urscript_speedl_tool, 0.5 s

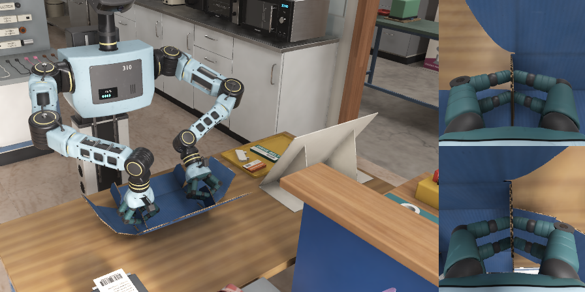R -219 841 1125, -7 99 10, -83 0 -56, 0, tips 19 -6 108, 19 7 108, -19 7 108, -19 -6 108. L -6 843 1246, 41 69 -60, -83 0 -56, 0, tips 19 6 108, 19 -7 108, -19 -6 107, -19 6 107. Base. Camera 890, 2 45 89, 100 -3 0

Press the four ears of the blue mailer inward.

speedl(in_tool([0.000, 0.000, 0.000, 0.00, 0.00, 0.00]), a=5) # right
rq_move(255) # right
set_thumb([0.000, 0.000, 0.000]) # right
set_index([0.000, 0.000, 0.000]) # right
set_middle([0.000, 0.000, 0.000]) # right
set_ring([0.000, 0.000, 0.000]) # right
speedl(in_tool([0.000, 0.000, 0.000, 0.00, 0.00, 0.00]), a=5) # left
rq_move(219) # left
set_thumb([0.000, 0.041, 0.015]) # left
set_index([0.000, -0.054, 0.029]) # left
set_middle([0.000, -0.047, 0.017]) # left
set_ring([0.000, 0.049, 0.017]) # left
set_base([0.000, 0.000, 0.000])
